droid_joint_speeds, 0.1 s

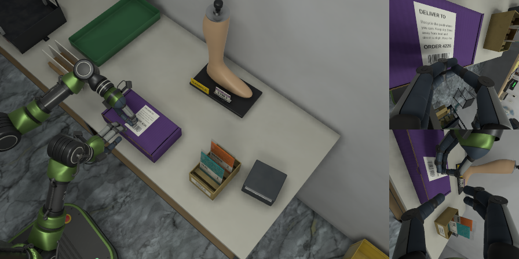R joints -26 -1 131 -6 -109 14, 530 -53 201, 87 15 -47, 47 6 88, 35, tips 0 -27 145, 12 25 147, -12 25 147. L joints -5 19 85 72 -83 104, 611 -2 119, 11 -56 -82, 7 -82 57, 0, tips 0 3 142, 12 -2 145, -12 -3 144. Torso joints 632. Base. Camera 379 -602 1267, 29 33 -90, 74 -67 0

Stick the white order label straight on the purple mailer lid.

[0.00, 0.00, 0.00, 0.00, 0.00, 0.00, 0.72, 0.000, 0.000, 0.000, 0.000, 0.000, 0.000, 0.000, 0.000, 0.000, 0.03, -0.01, 0.08, 0.00, -0.05, 0.06, 1.00, 0.000, 0.031, 0.014, 0.000, -0.024, 0.016, 0.000, -0.032, 0.005, 0.000, 0.000, 0.000, 0.00]
